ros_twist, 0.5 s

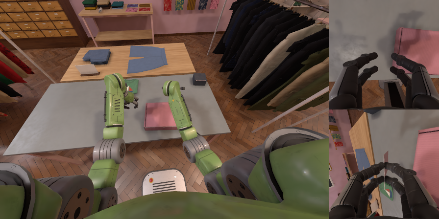R 676 -114 238, 73 -9 -68, -68 9 -73, 0, tips 19 -5 146, 18 6 146, -18 6 145, -18 -5 146. L 574 163 205, 19 -6 -98, -4 -100 5, 30, tips 18 23 147, 18 -23 147, -18 -22 147, -18 23 146. Base. Camera 104 -8 813, 55 -7 -83, -12 -99 0

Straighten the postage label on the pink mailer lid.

right_twist: {linear: {x: -0.139, y: 0.063, z: -0.070}, angular: {x: -0.01, y: -0.04, z: 0.05}}
right_gripper: {position: 0.000}
right_thumb: {thumb_x: 0.000, thumb_y: 0.000, thumb_z: 0.000}
right_index: {index_x: 0.000, index_y: 0.000, index_z: 0.000}
right_middle: {middle_x: 0.000, middle_y: 0.000, middle_z: 0.000}
right_ring: {ring_x: 0.000, ring_y: 0.000, ring_z: 0.000}
left_twist: {linear: {x: 0.049, y: -0.114, z: -0.046}, angular: {x: -0.05, y: 0.11, z: -0.06}}
left_gripper: {position: 0.030}
left_thumb: {thumb_x: 0.000, thumb_y: 0.000, thumb_z: 0.000}
left_index: {index_x: 0.000, index_y: 0.000, index_z: 0.000}
left_middle: {middle_x: 0.000, middle_y: 0.000, middle_z: 0.000}
left_ring: {ring_x: 0.000, ring_y: 0.000, ring_z: 0.000}
cmd_vel: {linear: {x: 0.000, y: 0.000}, angular: {z: 0.000}}
